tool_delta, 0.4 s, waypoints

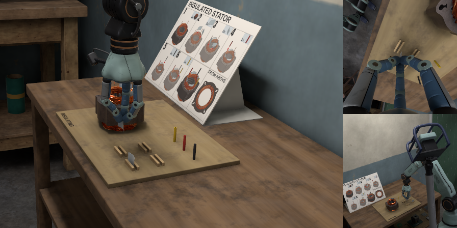R -84 445 1091, 0 100 0, 90 0 43, 0, tips 0 -8 146, 7 4 146, -6 4 146. Base. Camera 1349, 2 37 93, 100 -5 0

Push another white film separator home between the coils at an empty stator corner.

R519504463500500552500t500508497i494494496m507495496
